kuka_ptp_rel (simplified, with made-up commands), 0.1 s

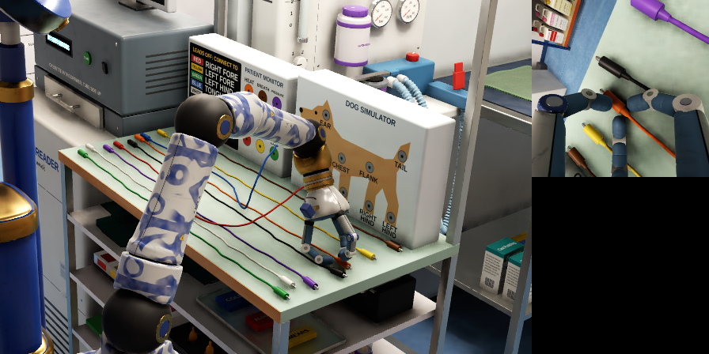R joints -26 27 -10 90 -25 75 -65, 523 25 6, -1 -51 -86, 0 86 -51, 21, tips 0 -19 132, 16 8 132, -17 8 132. Torso joints 370. Base. Camera -536 -1068 842, 57 72 -40, 80 -60 5

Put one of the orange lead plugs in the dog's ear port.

PTP_REL {A1 0.03, A2 0.09, A3 0.02, A4 -0.07, A5 0.07, A6 -0.02, A7 0.01}
GRIP(16.2)
SET_thumb({thumb_x 0.0, thumb_y -1.4, thumb_z 1.0})
SET_index({index_x -1.2, index_y -0.2, index_z 0.4})
